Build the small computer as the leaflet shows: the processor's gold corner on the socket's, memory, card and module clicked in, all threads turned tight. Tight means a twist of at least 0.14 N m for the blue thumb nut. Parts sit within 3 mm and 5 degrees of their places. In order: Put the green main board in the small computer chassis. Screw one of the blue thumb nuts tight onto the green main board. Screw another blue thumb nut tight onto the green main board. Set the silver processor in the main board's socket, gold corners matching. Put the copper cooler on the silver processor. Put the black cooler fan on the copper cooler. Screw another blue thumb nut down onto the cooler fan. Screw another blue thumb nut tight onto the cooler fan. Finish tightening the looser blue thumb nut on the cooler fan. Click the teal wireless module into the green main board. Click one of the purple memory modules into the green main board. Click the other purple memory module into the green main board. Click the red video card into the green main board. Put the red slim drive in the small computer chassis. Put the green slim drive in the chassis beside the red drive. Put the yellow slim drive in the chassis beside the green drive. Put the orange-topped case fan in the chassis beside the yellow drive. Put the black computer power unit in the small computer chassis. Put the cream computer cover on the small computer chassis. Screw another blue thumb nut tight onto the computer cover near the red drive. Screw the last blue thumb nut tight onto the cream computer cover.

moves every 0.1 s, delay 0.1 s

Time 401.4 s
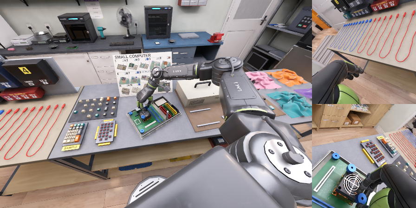C548 R483621351501600499416500445013t513530624i524558625m506559625r490541557l479541552e564549335 L356585244500600500589500455096t515512623i521394624m504394625r487393622l472396602e384578169 E472548

Rt504512497i499494498m500493497
Rt501504499i500498499m500498499
R501499500500497500500t499499500i500501500m500501500r500499500
R501499500500487500500t500497500i500503500m500503500
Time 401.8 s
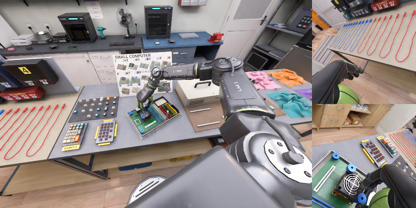C548 R483620351501600499417500444015t513529624i524559625m506560625r490541557l479541552e563549335 L356585244500600500589500455096t515512623i521394624m504394625r487393622l472396602e384578169 E472548

R501499499500475500500t500495500i500505500m500505500
R502499499500464500500t501494500i500508500m500509500r500500502l500500503
R501499499500456500500t501499500m500506500r500501505l500499503
R501499499500458500500t502501500i499503500r500500505l500498506
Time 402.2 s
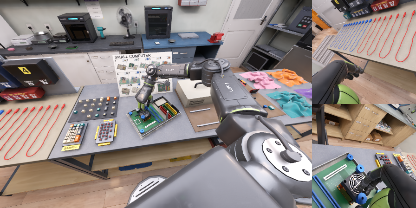C548 R483620351500600499456500410028t514524624i524567625m506568625r491541559l478540554e550552336 L356585244500600500589500455096t515512623i521394624m504394625r487393622l472396602e384578169 E472548

R501499498500465500500
R502499498500480499500r499500502l501499504
R502499499r499500502
Rr500500502
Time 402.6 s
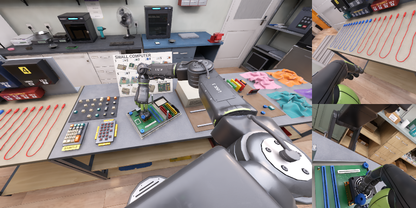C548 R484620350501600499488499401027t515526624i523568625m506568625r490541563l479539559e542552337 L356585243501600500589500455096t515512623i521394624m504394625r487393622l472396602e385579169 E472548

Rr500500502
Rt500504500i500495500m500495500r500500502
hold
Rt500504500i500495500m500495500
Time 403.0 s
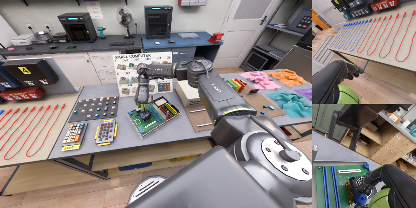C548 R484620350501600499487499401021t515528624i523564625m506564625r490540566l479539559e541552337 L356585244500600500589500455096t515512623i521394624m504394625r487393622l472396602e385579169 E472548

Rt500499500i500495500m500495500
Ri500495500m500495500
Ri500495500m500495500
Ri500499500m500494500
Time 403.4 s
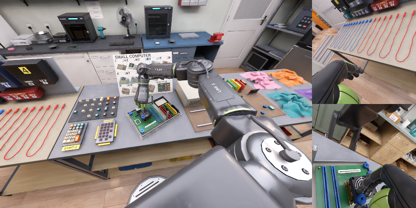C548 R484620350501600499487499401017t515526624i524559626m506559626r490540566l479539559e541552337 L356585243500600500589500455096t515512623i521394624m504394625r487393622l472396602e385579169 E472548

Rt500506499i500497499m500497499
Rt501518495i499492497m500493496r500500498l500501498
Rt503528491i498487495m499488493r500500497l500500497
R501499500500503501500t502521493i498489496m499490494l501500497
R501499500500516501500t503521493i497488495m499489494r500500497l501501497e514495500
